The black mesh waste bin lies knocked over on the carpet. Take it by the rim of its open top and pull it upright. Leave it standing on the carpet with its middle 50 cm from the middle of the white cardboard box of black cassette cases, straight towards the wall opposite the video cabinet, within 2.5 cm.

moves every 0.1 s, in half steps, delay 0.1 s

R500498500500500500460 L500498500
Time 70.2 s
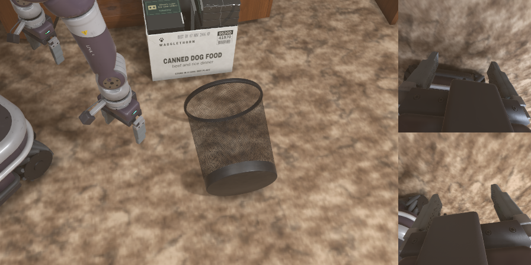C558 R457723391500600500582500443094e436598387 L388731465500600500582500443094e352615451

R509498505501498496460 L500492500
R523496516502494486460 L499484499
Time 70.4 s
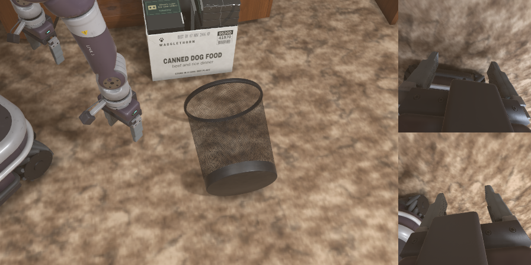C558 R458723391501600500582499443054e436599387 L388731465500600500582500443094e353615451

R539494529505490477466 L499474499
R552492538505488472500 L497468500
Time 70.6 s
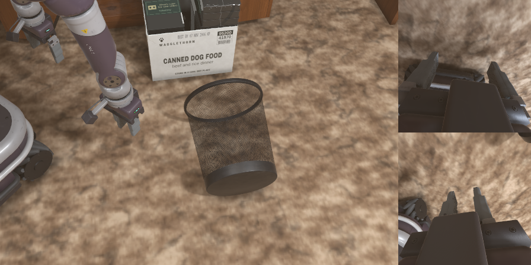C558 R461722394509600502584494446020e436599388 L388729465500600500582500443094e354611452

R559488545506486467500 L500464500
R558484549508484466500 L500462500
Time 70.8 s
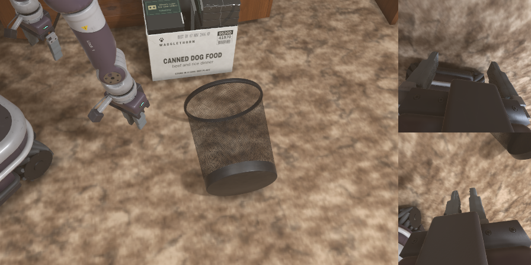C558 R468721398520598505585486450020e435599390 L388725465501600500582500443094e355607452

R557480551508484466500 L499462499
R555476552508486466500 L497460500
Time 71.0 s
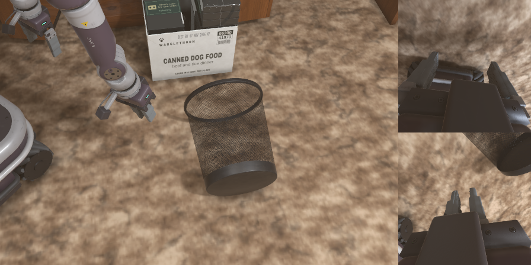C558 R474720404531595509586476454020e434599392 L388721465501600500582500443094e357602453

R552472555508486466500 L499460501
R551468557509486467500 L500464500
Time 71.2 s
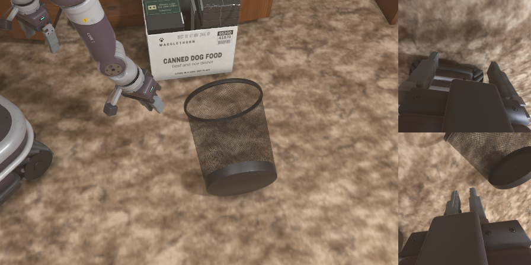C558 R479717409541590513585467458020e433600395 L388717465501600500582500443094e357598453

R546466560508484469500 L499468499
R537466563506482470500 L499474499
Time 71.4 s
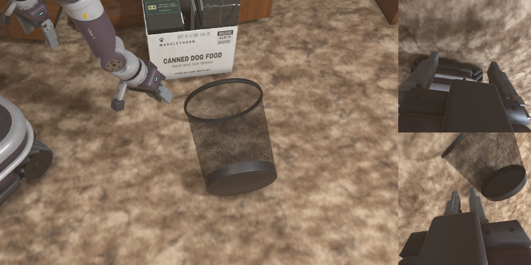C558 R484714416550585518583459462020e432600397 L388714465501600500582500443094e358594453

R530470567499480472500 L500482500
R520476569491478475500 L497490500
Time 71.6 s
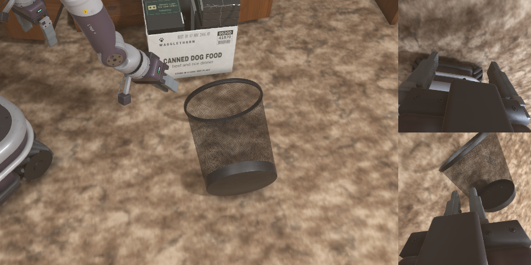C558 R488711423557579522581451467020e431601400 L388712465500600500582500443094e358592454

R522478564484482474500 L497496500
R524476553479488472500
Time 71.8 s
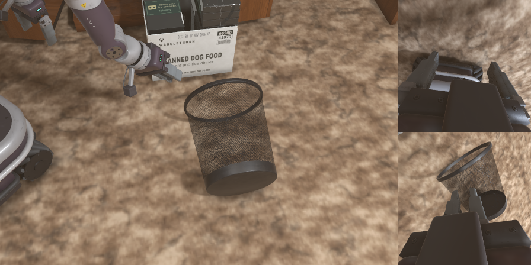C558 R490709430563575522578442476020e429602404 L387711465500600500582500443094e358591454

R525472546478492471500
R525468543478494471500 L500498500
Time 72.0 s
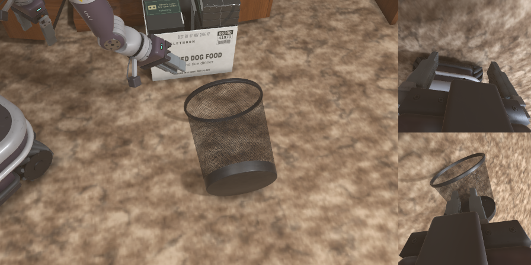C558 R493706435569570518572433483020e427604409 L388711465500600500582500443094e358592454

R527462545478496471500
R527460547479498469500
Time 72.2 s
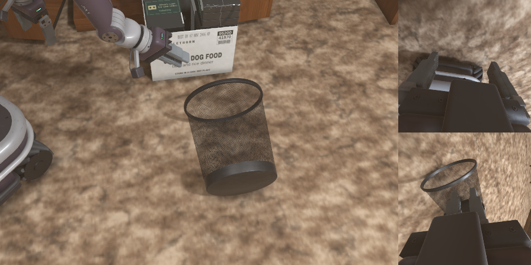C558 R496703439576563514565424490020e425605413 L388711465500600500582500443094e358592454

R522462543482500472500
R517466535485500478500
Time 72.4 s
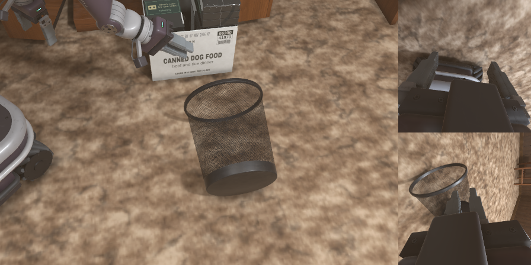C558 R499699444582556510557418496020e422607417 L388711465500600500582500443094e358592454

R509474522490500485500
R503486511
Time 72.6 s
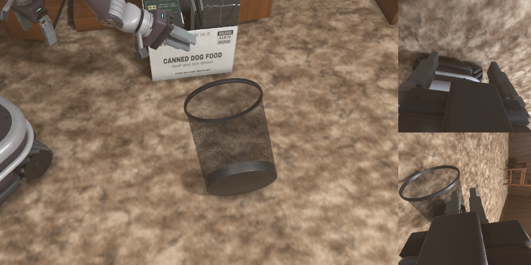C558 R500696447585552508552415499020e421609418 L388711465500600500582500443094e358592454

hold
hold
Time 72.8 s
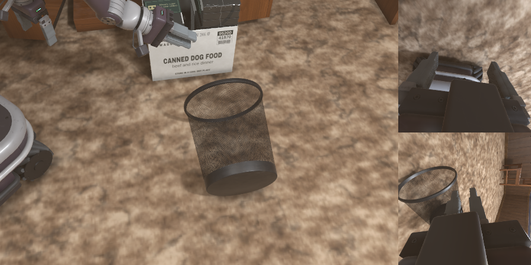C558 R500696447586551507551414499020e421609419 L388711465500600500582500443094e358592454

R499498499
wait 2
R499496499 L499496499
hold
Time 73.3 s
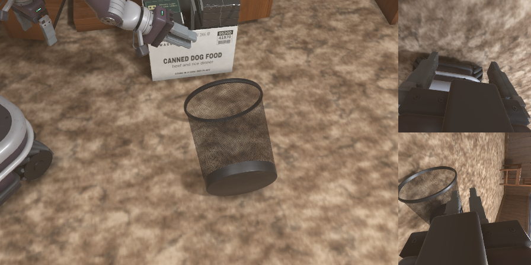C558 R500696447586551508551414499020e421609419 L388711465500600500582500443094e358591454

hold
R497496500
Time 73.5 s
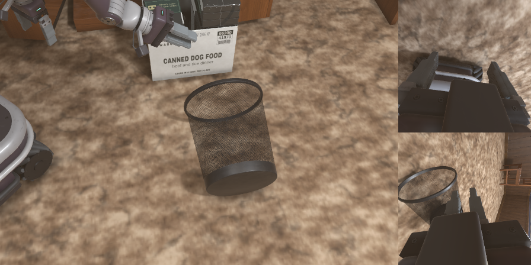C558 R500696447586551508551414499020e421609419 L388711465500600500582500443094e359591454

hold
L499500501
R499502499e500508500 L499506501e500508500
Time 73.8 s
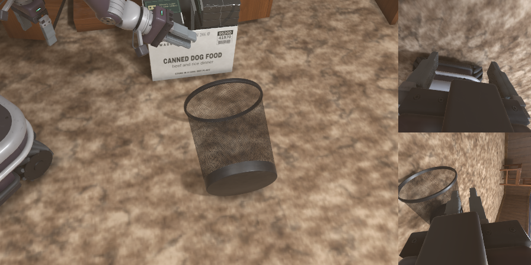C558 R500696447586551508551414499020e421609419 L388711465500600500582500443094e358591454

R499514499e500520500 L499516499e500518500
R499526499e500532500 L499526499e500530500
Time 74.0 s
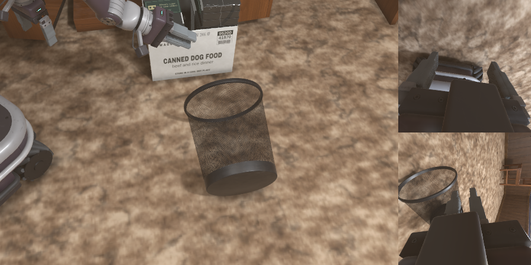C558 R500698447586551508551414499020e421610419 L387713465500600500582500443094e359593454

R500536500e499542499 L500536500e500540500
R500546500e497554497 L500546500e499550501
